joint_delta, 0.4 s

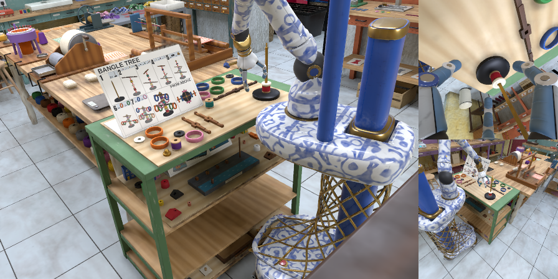R joints -35 29 -59 128 9 29 54, 394 -186 971, 0 -36 -93, 15 -92 36, 101, tips 0 -62 147, 50 28 147, -49 28 147. Torso joints 577. Base. Camera -343 1122 1560, 52 -68 -51, -82 -57 -7

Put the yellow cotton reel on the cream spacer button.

R605474616419506537338469t500513500i484491500m515491500
